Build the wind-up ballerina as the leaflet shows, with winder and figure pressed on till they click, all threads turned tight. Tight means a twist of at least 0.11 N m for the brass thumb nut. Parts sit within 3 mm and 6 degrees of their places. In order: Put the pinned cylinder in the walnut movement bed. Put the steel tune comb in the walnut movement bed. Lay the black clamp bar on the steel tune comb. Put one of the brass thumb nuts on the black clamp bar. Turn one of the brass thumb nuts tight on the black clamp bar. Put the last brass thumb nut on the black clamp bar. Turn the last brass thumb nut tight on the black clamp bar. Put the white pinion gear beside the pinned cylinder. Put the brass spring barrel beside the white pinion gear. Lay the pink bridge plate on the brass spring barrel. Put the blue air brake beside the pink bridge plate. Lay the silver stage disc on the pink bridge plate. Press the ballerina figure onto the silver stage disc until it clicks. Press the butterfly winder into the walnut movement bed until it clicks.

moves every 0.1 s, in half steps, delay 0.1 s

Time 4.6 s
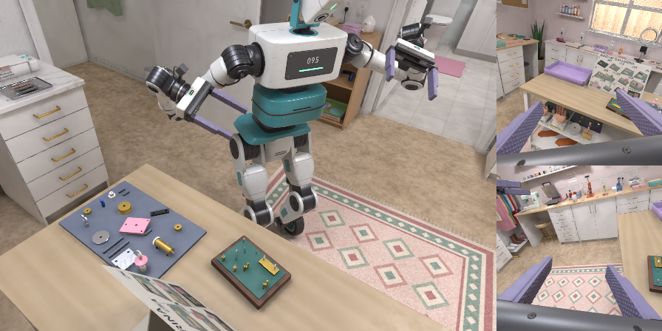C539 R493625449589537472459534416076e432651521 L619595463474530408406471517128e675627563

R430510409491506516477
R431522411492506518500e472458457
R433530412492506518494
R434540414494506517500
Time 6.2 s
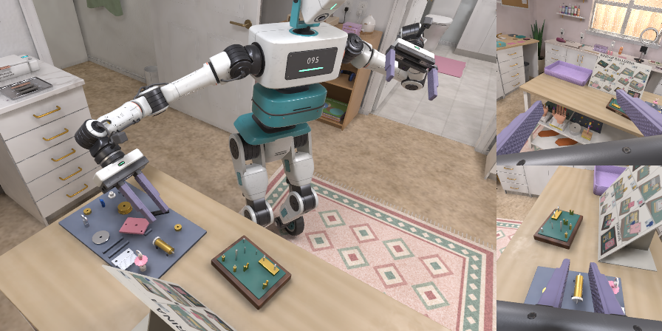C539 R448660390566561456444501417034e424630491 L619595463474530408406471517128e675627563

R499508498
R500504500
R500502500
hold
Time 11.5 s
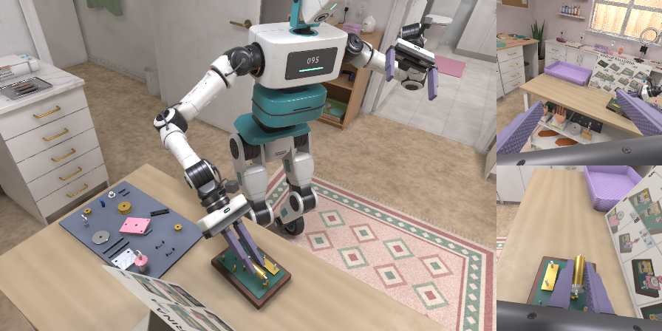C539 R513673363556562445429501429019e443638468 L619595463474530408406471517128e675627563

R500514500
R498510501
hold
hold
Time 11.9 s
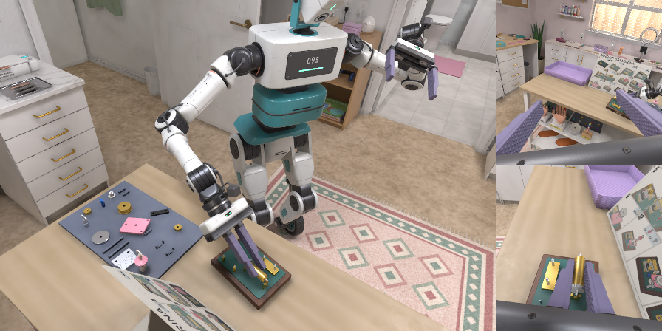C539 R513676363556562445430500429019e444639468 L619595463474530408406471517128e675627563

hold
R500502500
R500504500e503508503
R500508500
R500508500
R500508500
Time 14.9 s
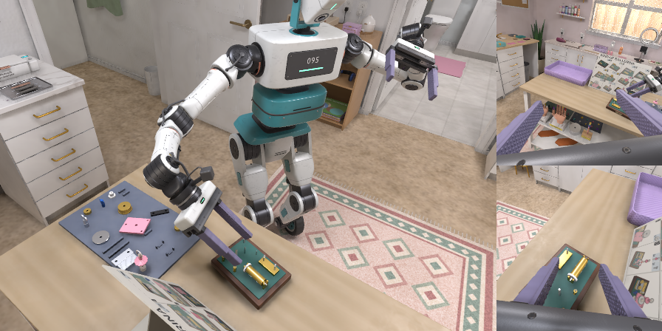C539 R502661369570568479472499404070e449629458 L619595463474530408406471517128e675627563

R486502508501482504500
R491502506501488504500
R495502504501492502500
hold
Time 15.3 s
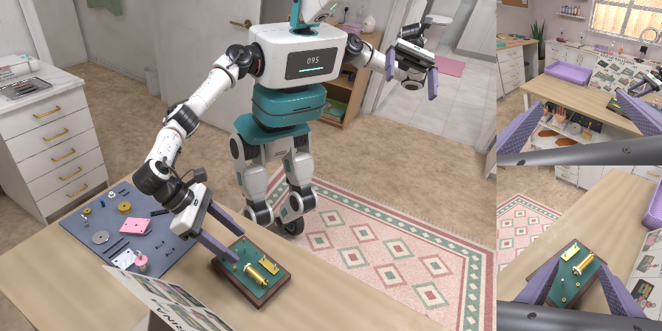C539 R500661370571569489485500401070e454625453 L619595463474530408406471517128e675627563

R498502501
hold
hold
hold
R500502500500498500500 B502500496
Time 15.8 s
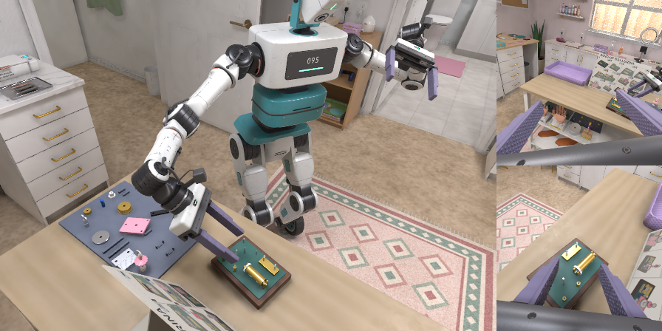C539 R499661371571569489485500401070e455625452 L619595463474530408406471517128e675627563

B507500486
B513500472
R497500499 L499502496 B520499458
R496500500500502500500 B527499446
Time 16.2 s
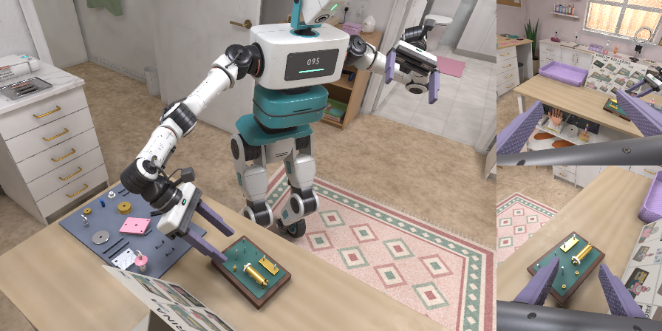C539 R490662370571569486481500402070e452625453 L615595456469530410407471523128e677627555

B531498437
L499500496 B534498431
R498502501 B535498428
B535498428
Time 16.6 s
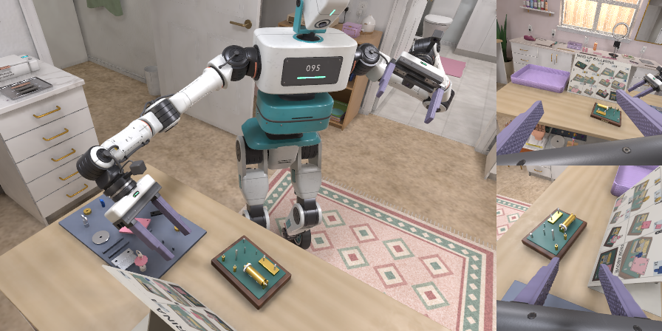C539 R456662371565569470458500409070e436625462 L597595426449530419414471543128e678627506

B533497432
B529498439
B524499449
B519499461
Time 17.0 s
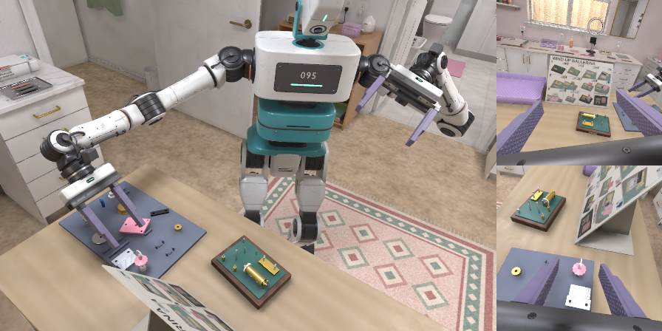C539 R427662378559569458442500418070e425625471 L576595406435530430424471558128e671627469

R502498499 L503500503 B513499474
R501498497 B505500489
R504498499 L503498503
hold
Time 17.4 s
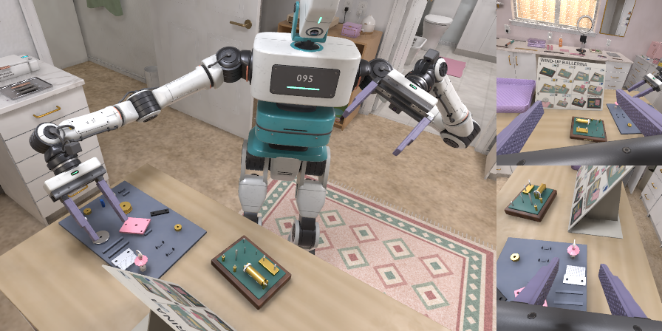C539 R420662380557569456438500421070e422625473 L570595401432530433427471562128e669627460

hold
hold
hold
hold
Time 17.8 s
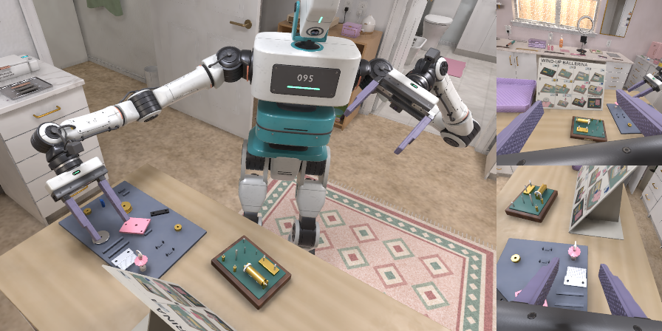C539 R421662381557569456439500421070e423625473 L571595402432530433427471561128e669627461

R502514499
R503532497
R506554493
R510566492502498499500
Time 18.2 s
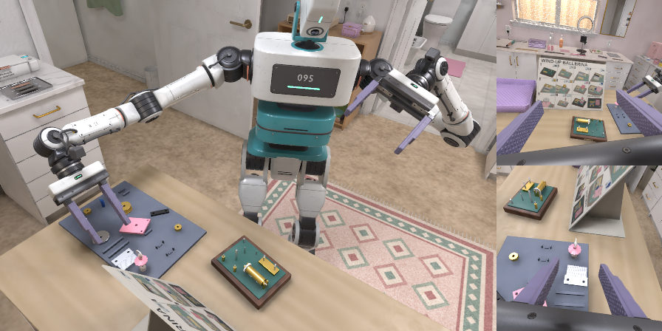C539 R422668380557569456439500421070e424627473 L571595402432530433427471561128e669627461

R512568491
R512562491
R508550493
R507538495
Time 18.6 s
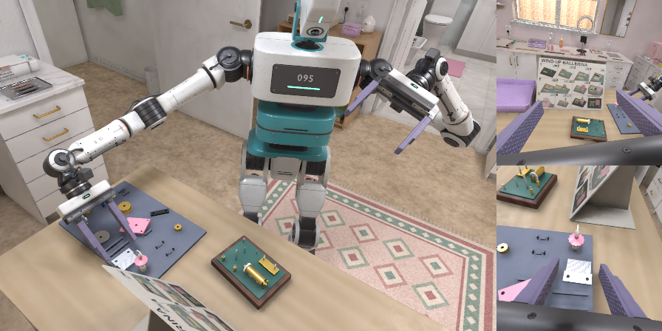C539 R424681378558569457439501420070e427631469 L571595402432530433427471561128e669627461

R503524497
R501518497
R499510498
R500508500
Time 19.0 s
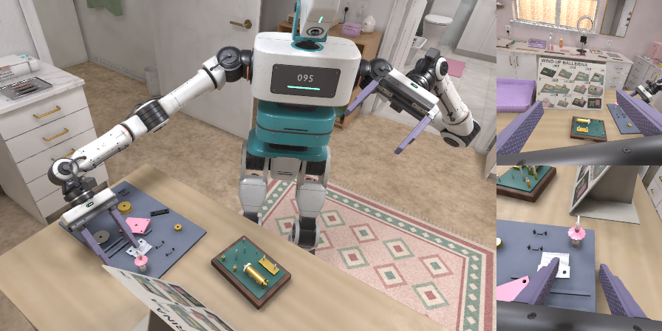C539 R425685377558569457439501421070e429631468 L571595402432530433427471561128e669627461

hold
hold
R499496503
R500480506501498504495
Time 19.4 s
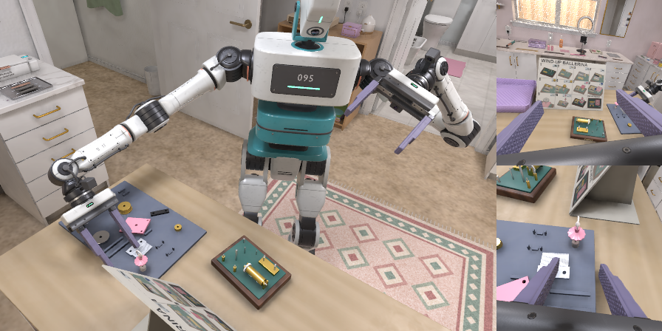C539 R425685378558569457439501421070e429631468 L571595402432530433427471561128e669627461

R506452515503496507500
R513438527508492514493
R518454534510490515500
R518476534510490515500
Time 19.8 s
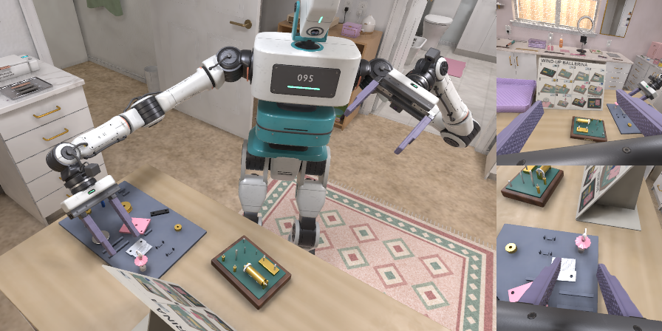C539 R427675383553576463443500418063e423629475 L571595402432530433427471561128e669627461

R513492527509492512500
R509498518507494506500
R506504510503496503500
R505506507501496504500
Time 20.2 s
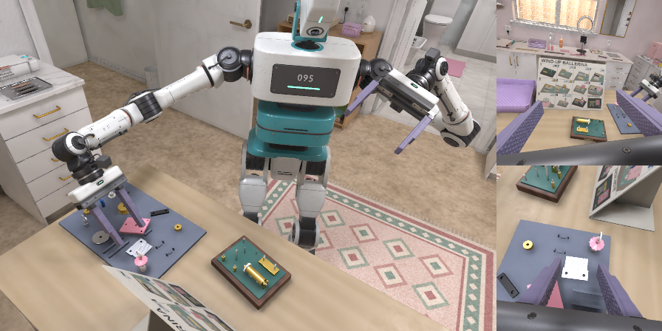C539 R429674387550581469447500415063e422629478 L571595402432530433427471561128e669627461

R501506504
R501506502
hold
hold
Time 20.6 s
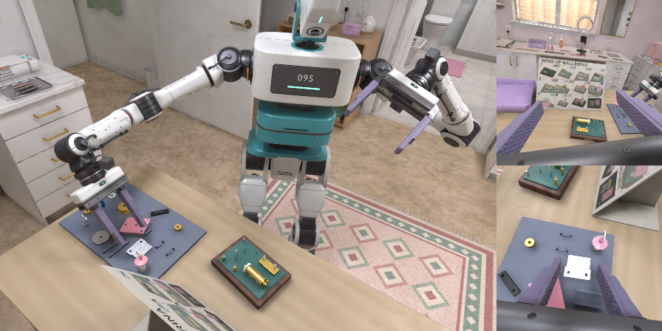C539 R430675388549582470448500415063e422629478 L571595402432530433427471561128e669627461

hold
R503516497
R509532494500502500500
R510542494
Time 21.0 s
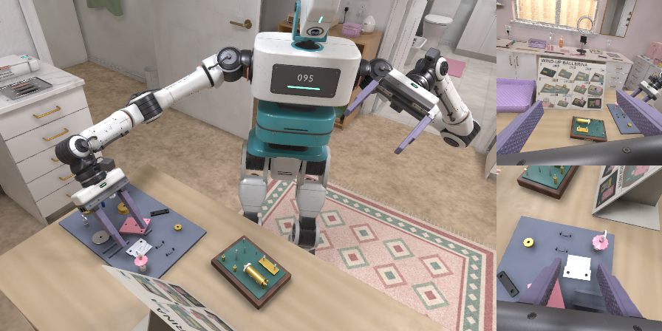C539 R430679387549582470448500415063e422630478 L571595402432530433427471561128e669627461

R510540494
R505532496
R501522497
R500514500
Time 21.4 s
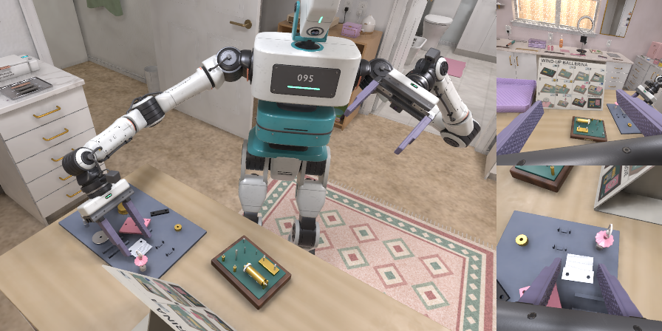C539 R432685386549582470447500415063e423633478 L571595402432530433427471561128e669627461

R500508500
R500504500
hold
hold
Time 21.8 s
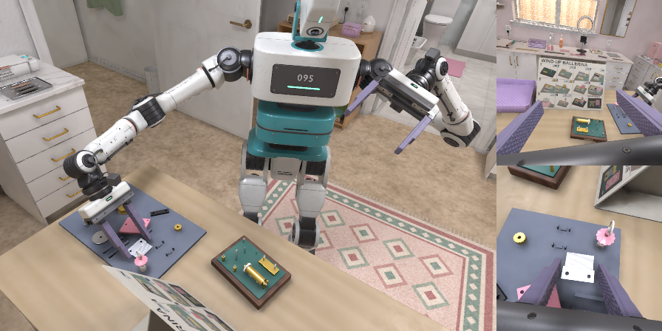C539 R432687386549582470447500415063e424633478 L571595402432530433427471561128e669627461

hold
R500500500500502500494
hold
hold
hold
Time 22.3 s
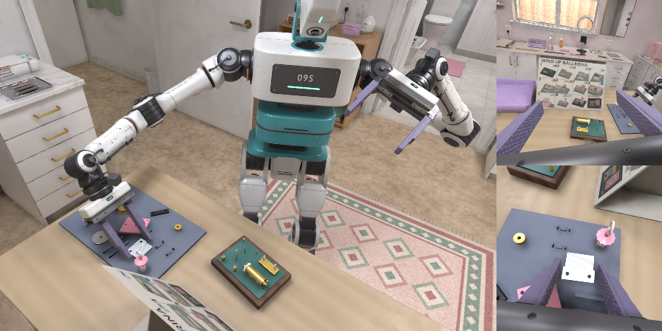C539 R432687386548582469447500415057e423633478 L571595402432530433427471561128e669627461

R500500500500500500494
hold
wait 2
R500490500502500499494
R500474500
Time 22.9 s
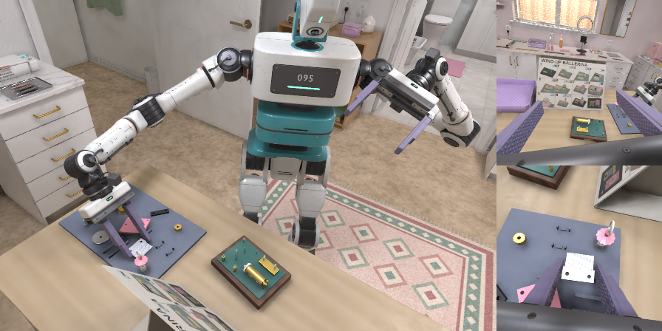C539 R432686386548582470447500415055e423633478 L571595402432530433427471561128e669627461

R506450500500504500500
R518424497498510501500e487488516
R534418493500520500500
R552434490499530498500
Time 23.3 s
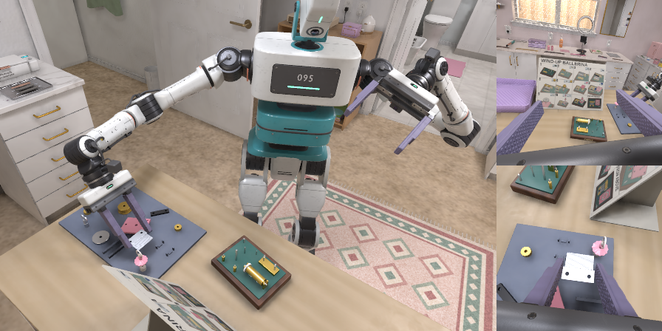C539 R436672385545582466440500420055e421630481 L571595402432530433427471561128e669627461

R560454489499536498500
R562470488499536498500
R564478488499536498500
R565486490501538497500
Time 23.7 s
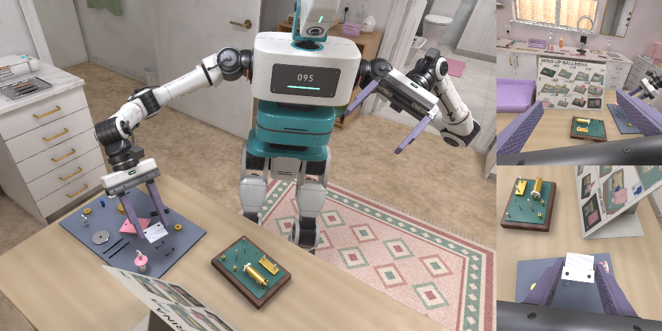C539 R449665383534582454420499439055e419630486 L571595402432530433427471561128e669627461

R565488490499538498500
R564492488499538498500
R562494488501538497500
R562494488502536499500
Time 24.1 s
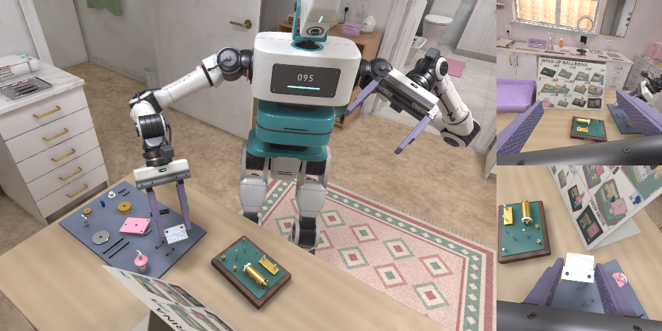C539 R461663381522582447408500461055e420632484 L571595402432530433427471561128e669627461

R562494488500536500500
R564494488500538500500
R564496488500538500500
R562498488500538500500
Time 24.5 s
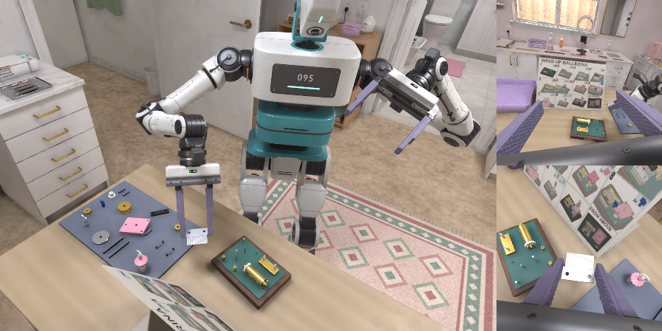C539 R477662378504582443400500492055e431637470 L571595402432530433427471561128e669627461

R562498488499538498500
R562500488499538498500e567504435
R562502488500538500500e560486435
R562502488500538500500e562470433
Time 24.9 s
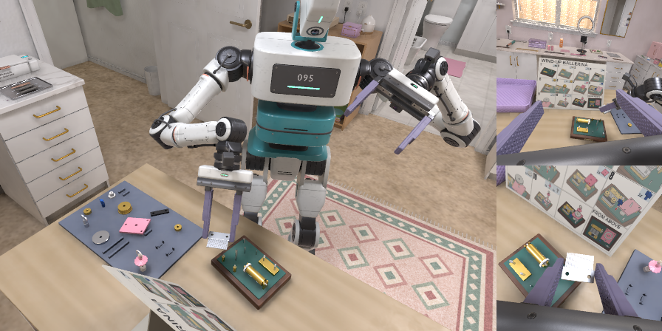C539 R489662376490582444401500517055e441639459 L571595402432530433427471561128e669627461

R562502488500538500500e565464436
R562502488500536500500e572462442
R562504488499536498500e576460447
R565504490499536498500e580456451
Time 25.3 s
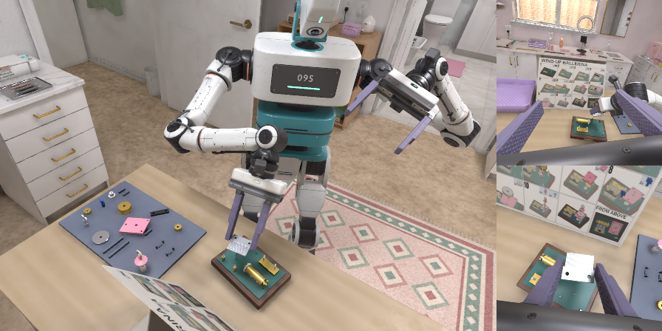C539 R502662373474582449410499544055e456632446 L571595402432530433427471561128e669627461

R563510490500536500500e583458459
R556516491500534500500e582460468
R545524493499526498500e565470479
R530530495499516498500e541484490
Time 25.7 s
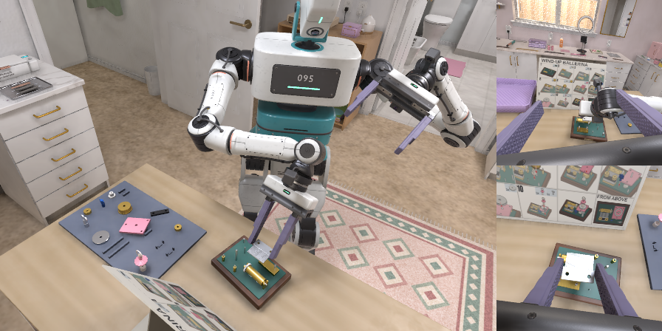C539 R516666371461582458426499568055e477621436 L571595402432530433427471561128e669627461

R514532497499508498500e519490495
R506526498e506496498
R503516501e499496498
R500510500e499494498
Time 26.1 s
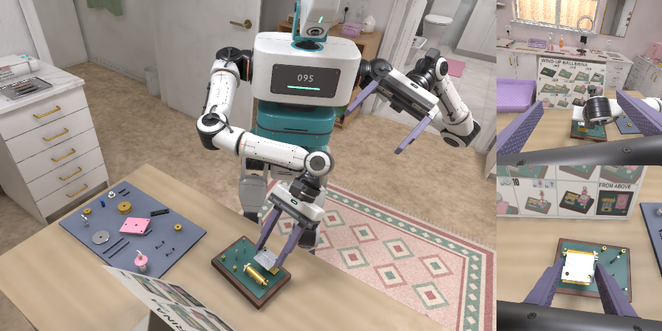C539 R518672371460582459429500570055e480620435 L571595402432530433427471561128e669627461

R498506501e499490496
Re499494498
R500500500500500500500
hold
